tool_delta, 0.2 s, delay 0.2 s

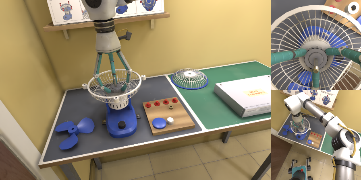R -98 310 474, 0 100 -1, 15 -1 -99, 43, tips 0 -28 199, 25 14 199, -24 14 199. Base. Camera 454, -4 57 82, 100 8 0

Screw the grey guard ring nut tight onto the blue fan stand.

R502500500500500618485t500516496i478491494m519487493
